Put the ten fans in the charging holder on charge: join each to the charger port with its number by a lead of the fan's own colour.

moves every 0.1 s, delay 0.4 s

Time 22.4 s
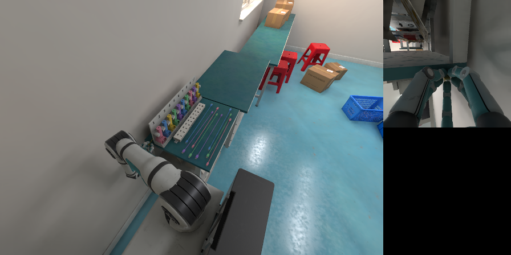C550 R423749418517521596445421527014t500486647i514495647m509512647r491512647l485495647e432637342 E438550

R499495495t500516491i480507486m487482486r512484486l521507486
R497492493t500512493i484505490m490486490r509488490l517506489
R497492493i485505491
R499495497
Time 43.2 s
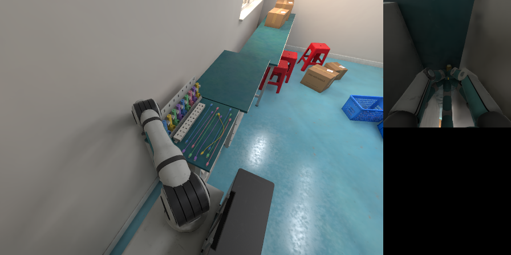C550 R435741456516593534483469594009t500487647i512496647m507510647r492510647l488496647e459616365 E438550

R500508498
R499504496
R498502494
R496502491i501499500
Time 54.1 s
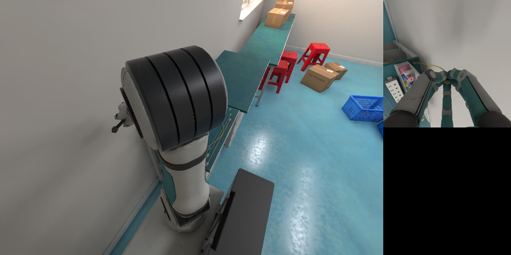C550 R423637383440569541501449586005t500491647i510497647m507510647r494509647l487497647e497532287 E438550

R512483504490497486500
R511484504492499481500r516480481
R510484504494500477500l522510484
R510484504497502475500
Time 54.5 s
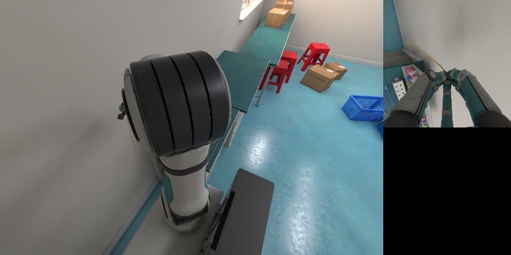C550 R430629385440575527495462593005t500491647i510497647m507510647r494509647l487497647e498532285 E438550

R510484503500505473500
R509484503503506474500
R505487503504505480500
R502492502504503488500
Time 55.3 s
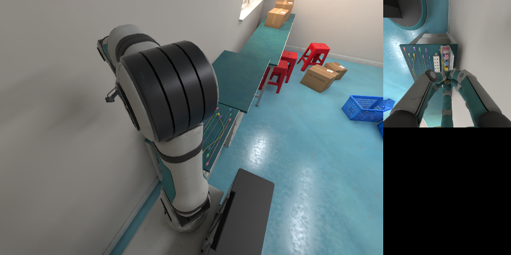C550 R441616388498597522485478596005t500491647i510497647m507510647r494509646l488497647e496532290 E438550

hold
hold
R501500499
R501501499
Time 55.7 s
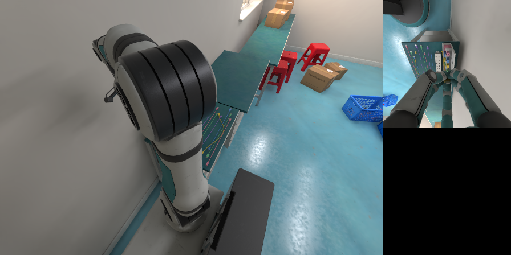C550 R441616388501597523485477596005t500491647i510497647m507510647r494509647l487497647e495532291 E438550

hold
hold
hold
hold
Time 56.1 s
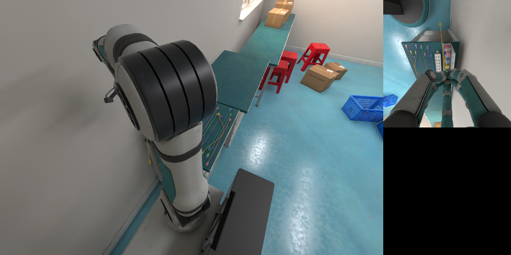C550 R441616388501597523485477596005t500491647i510497647m507510647r494509647l487497647e495532291 E438550

hold
B496498500
Ri486505492m486484487r513484486 B488494500
B477489500
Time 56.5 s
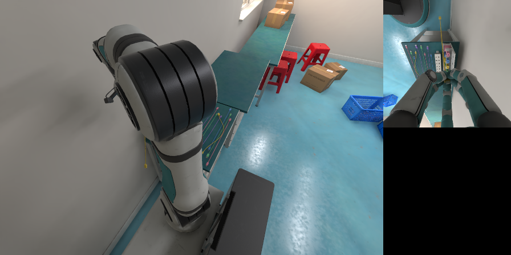C550 R441617388501597523485477596005t500491647i510497647m507510647r494509647l487497647e495532291 E438550

R505498500 B467485499
B459481499
B452477499
B447475499
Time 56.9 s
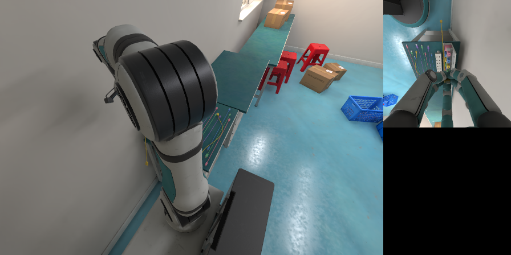C550 R441617388501597523485477596005t500491647i510497647m507510647r494509647l487497647e495532291 E438550

B444474499
B442473499
B441472499
B443473499
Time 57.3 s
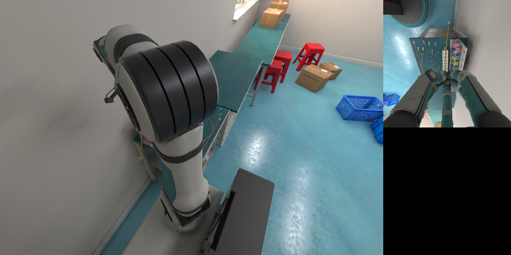C550 R441616388501597523485477596005t500491647i510497647m507510647r494509647l487497647e493532291 E438550

B447475499
B453478499
B460481499
B468485500
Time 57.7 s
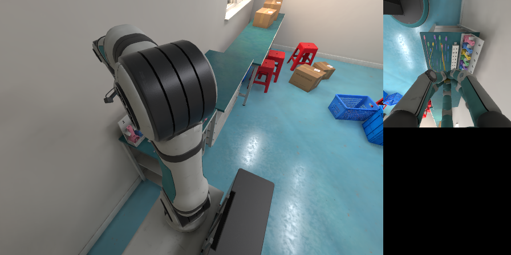C550 R440616388501597523485477596005t500491647i510497647m507510647r494509647l487497647e491532291 E438550

B478489500
B488494500
B496497500
B500494500
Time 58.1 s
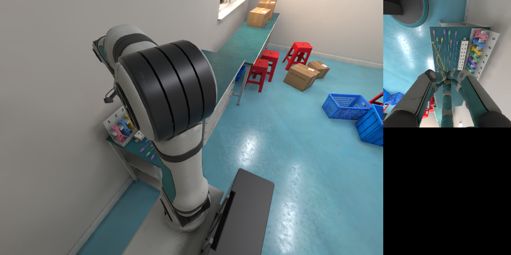C550 R440616388500597523485477596005t500491647i510497647m507510647r494509647l487497647e492532291 E438550

B502487500
B502478500
B501470499
B501464499
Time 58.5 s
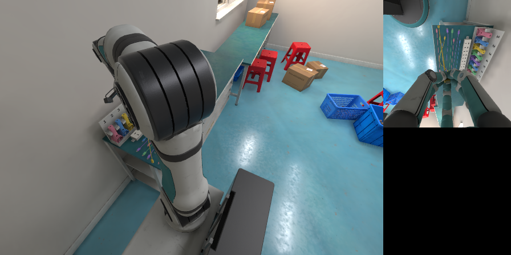C550 R440616388500597523485477596005t500491647i510497647m507510647r494509647l487497647e494532291 E438550

Rm486484486r513483485l516509489 B502458500
B503452500
B503447500
B503442500
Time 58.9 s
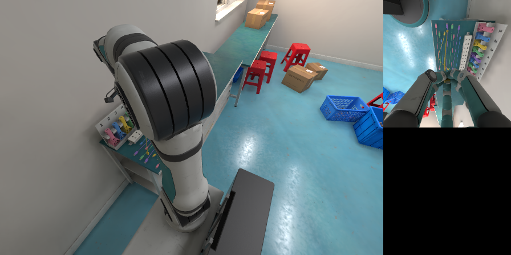C550 R441616388501597523485477596005t500491647i510497647m507510647r494509647l487497647e494532290 E438550

B504438499
B504435499
B504432500
B503431500
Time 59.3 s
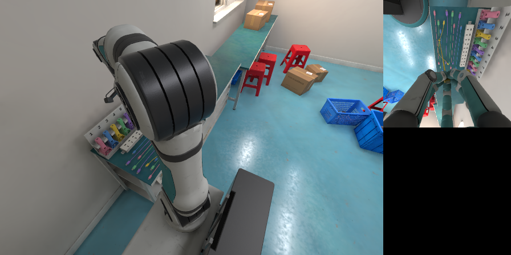C550 R441616388501597523485477596005t500490647i510497647m507510647r494509646l487497647e494532288 E438550

B503430499
B504431499
B504432500
B503434500
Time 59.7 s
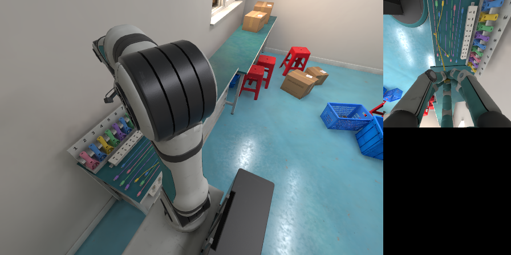C550 R441616388501597523485477596005t500491647i510497647m507510647r494509646l487497647e494532287 E438550

B503436499
B503440499
B503444500
B503449500
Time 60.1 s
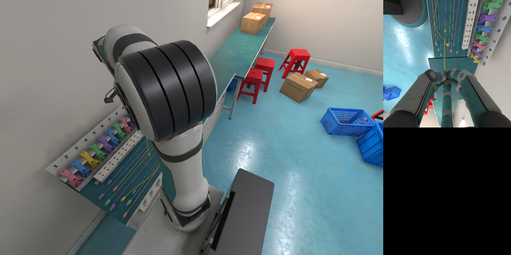C550 R441617388501597523485477596005t500491647i510497647m507510647r494509646l487497647e493532287 E438550

B503455500
Rt500509495i487505492r514483485l516509490 B502462500
B502468500
B502475499
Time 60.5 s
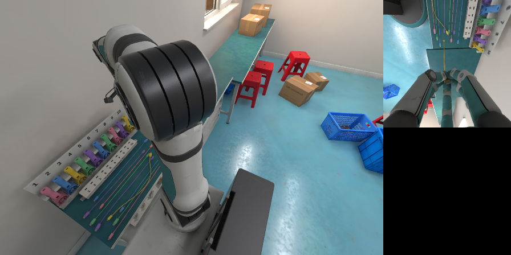C550 R440617388500597523485477596005t500490647i510497647m507510647r494509646l487497647e494532288 E438550

B501482499
B500490500
hold
hold
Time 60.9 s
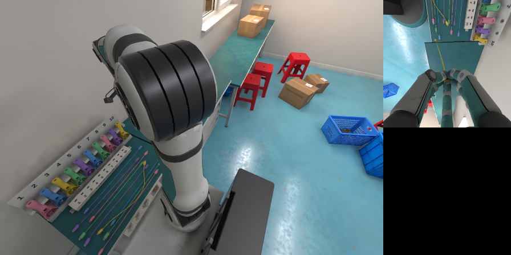C550 R440617388500597523485477596005t500490647i510497647m507510647r494509646l487497647e494532289 E438550

hold
hold
hold
hold
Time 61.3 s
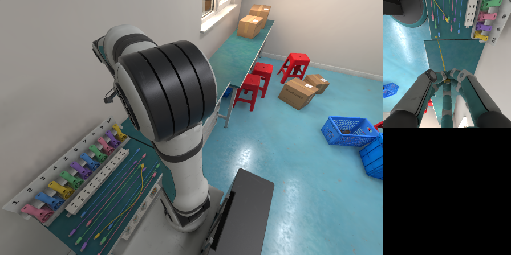C550 R440617388501597523485477596005t500490647i510497647m507510647r494509646l487497647e495532290 E438550

hold
hold
hold
hold
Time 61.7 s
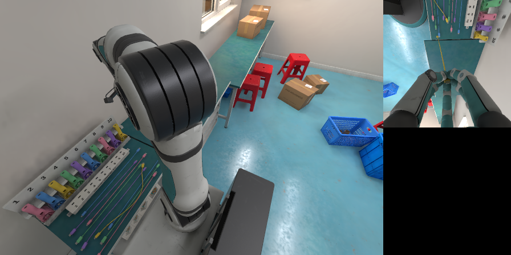C550 R440616388501597523485477596005t500490647i510497647m507510647r494509646l487497647e495532291 E438550

hold
E508501
E530504
E562508
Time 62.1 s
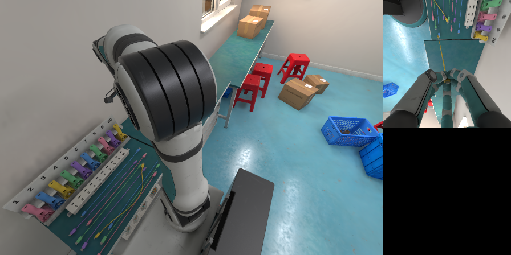C550 R440616388501597523485477596005t500490647i510497647m507510647r494509646l487497647e495532291 E438550

E595511
E619514
E630515
E626514
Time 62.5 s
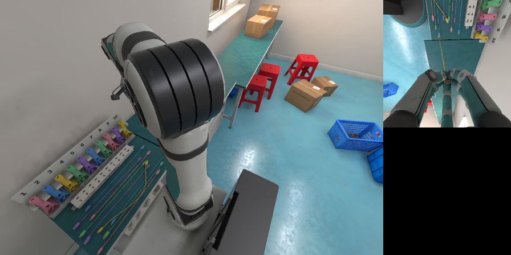C550 R451616392502597523492477597005t500490647i510497647m507510647r494509646l487497647e499532291 E442550

E608512
E576509
hold
Ri488505492
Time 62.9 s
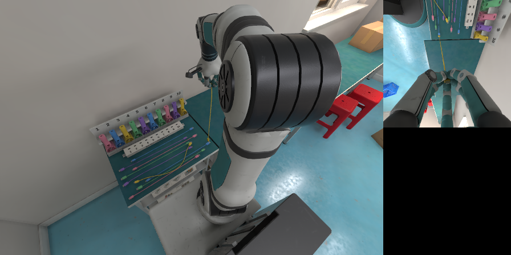C554 R536615397513597519540477589005t500490647i510497647m507510647r494509646l487497647e529531286 E471554

Ri489505492
Rt500508495i488505492m485484486r514482484l516510489
Ri489506492
Ri488505493m485485487
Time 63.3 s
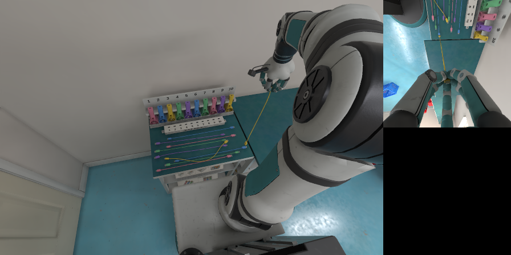C556 R586615378519597514566477572005t500490647i510497647m507510647r494509646l487497647e544530275 E490556

Rt500508495i489506493
Ri488505493
Ri489505493
Rt500509495i488505493
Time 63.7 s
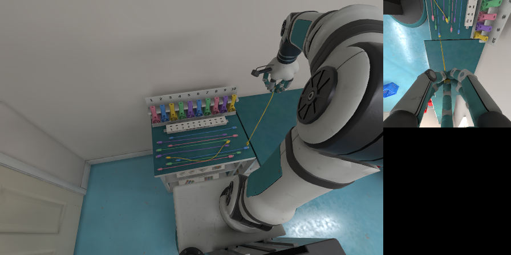C556 R588614378519597514567477571005t500490647i511497646m507510647r494509646l487497647e545530275 E490556

hold
hold
hold
hold
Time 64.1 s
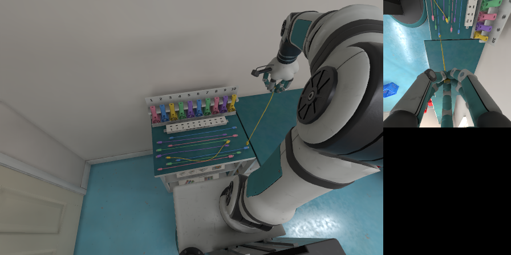C556 R588614377519597514567477571005t500490647i511497647m507510647r494509646l487497647e545530275 E490556

hold
hold
hold
hold
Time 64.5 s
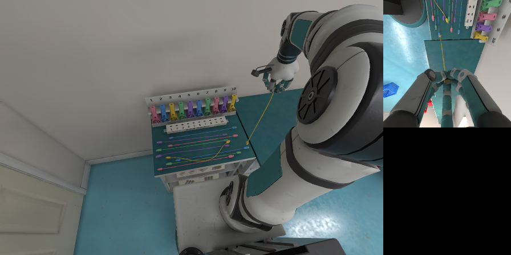C556 R588614377519597514567477571005t500490647i511497647m507510647r494509646l487497647e545530275 E490556

R502501503
R503503507
R503504508
R503504508
R503504508
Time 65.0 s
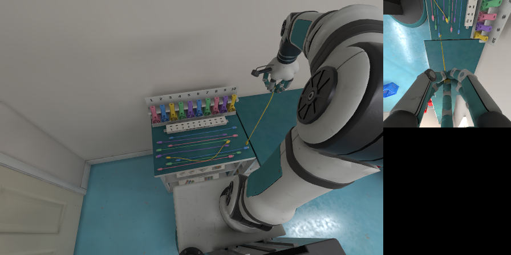C556 R588615378519597514567477571005t500490647i511497647m507510647r494509646l487497647e545530275 E490556

R503504508
R503504508
R503504508
R503503508
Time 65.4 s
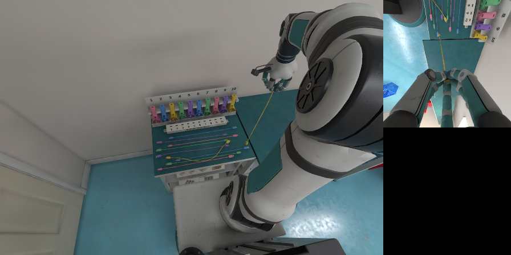C556 R589617381519597514567477571005t500490647i511497647m507510647r494509646l487497647e546530279 E490556

R503503507
R503503507
R502505507
R502508504
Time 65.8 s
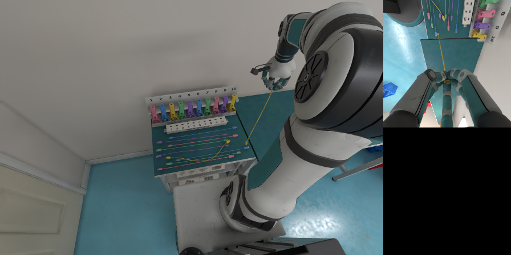C556 R590619385519597514567477571005t500490647i511497647m507510647r494509646l487497647e548531283 E490556

R501510501
R498512498i488505494m485484487l517509489
R494513497
R488512496500500498500
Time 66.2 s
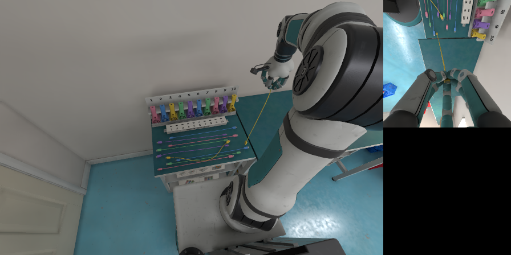C556 R591621389519597514567477571005t500490647i511497647m507510647r494509646l487497647e549532287 E490556

R482513495500500496500
R470519493500500494500
R460527491499500493500
R456531491500500492500
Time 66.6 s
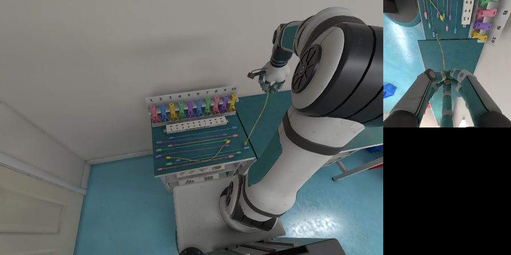C556 R589627389519597514567477571005t500490647i511497647m507510647r494509646l487497647e549532288 E490556

R456532492501500492500
R457533493501500492500
R458534493501500493500
R458535493501500494500
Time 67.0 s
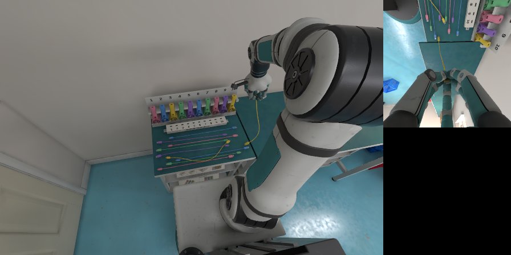C556 R575637386529595513564471571005t500490647i510497647m507510647r494509646l487496647e546532287 E490556

R459535492501500494500
R460535492501499494500
R460536493501499494500
R461537493501500494500
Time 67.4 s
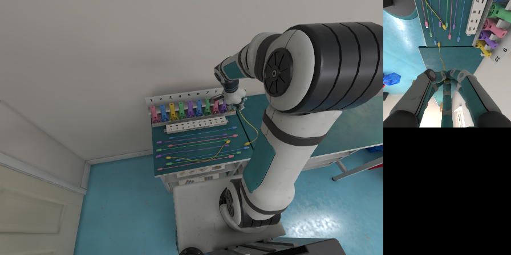C556 R556652383540590514560462571005t500490647i510497647m507510647r494509646l487496647e541533293 E490556

R462538493502500495500
R463538493502499496500t500509496i488505493m485484486
R465539493501499496500t500509495i487505492m484483485l518510488
R465540494501499496500t500511494i484506490m483481483r515480482l520511486
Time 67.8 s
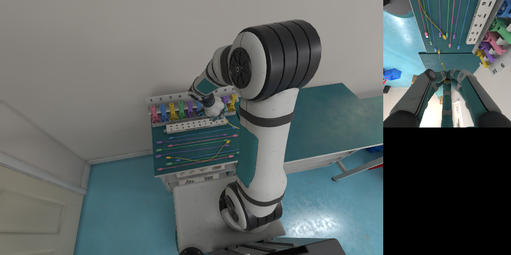C556 R538668380549586516555455571005t500490647i510497647m507510647r494509646l487496647e532538304 E490556

R466541494501499497500t500509495i487505492m484483485r514482484l518510488
R466541494500500498500t500511494i485506490m483482484r515480482l520510486
R467541494500501498500t500513493i482507489m482480482r516479480l522511485
R467541494500503498500t500513492i481507488m482479481r517478479l523512484
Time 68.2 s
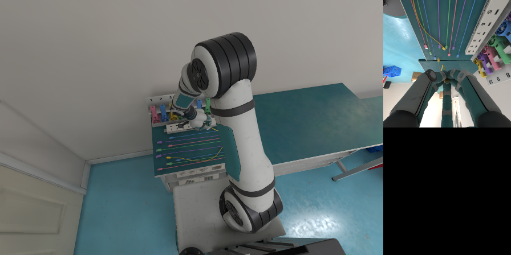C556 R522685378556581517551450570005t500490647i510497647m507510647r494509646l487497647e518548317 E490556

R466541494500505499500r516479480
R466541494499507500500t500511493i484506489m483481482r515480481l520511485
R467541495498508501500t500513492i482507487m482479480r516478479l522512483
R467541495498509503500i482507488
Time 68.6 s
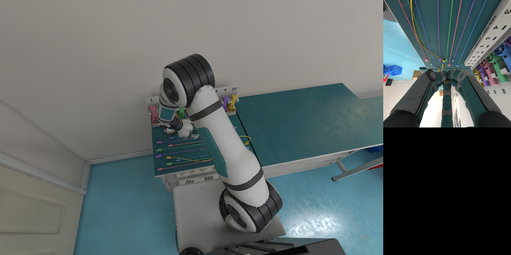C556 R507704375560578517549447569005t500491647i510497647m507510647r494509646l487497647e502563325 E490556

R467540495498509504500m482480481
R467540495498507505500
R468538494499504505500
R478527496500502504500
